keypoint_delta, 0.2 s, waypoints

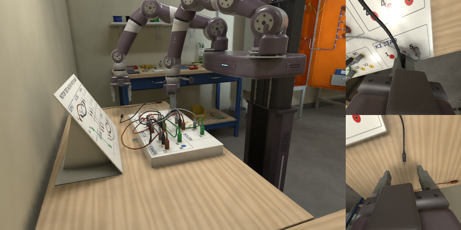R -279 290 1189, -2 100 1, -97 -2 -25, 73. L -3 313 1083, 1 100 0, 19 0 98, 12. Base. Camera 1210, -1 31 95, 100 3 0

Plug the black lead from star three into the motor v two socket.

R495529487481498487526501508 L500504501497500487501500510 B500500500
